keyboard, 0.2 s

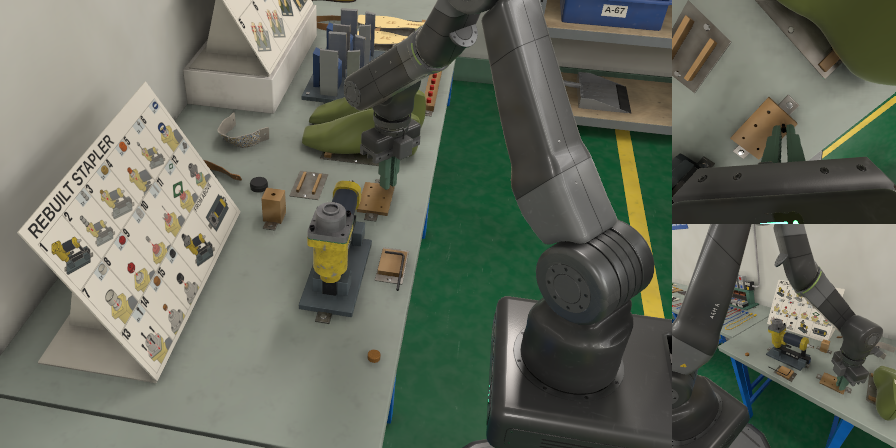R 108 842 1194, 0 100 0, 80 0 60, 7. Base. Camera 1673, 0 62 78, 100 -1 0

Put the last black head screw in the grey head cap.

> r20 x7
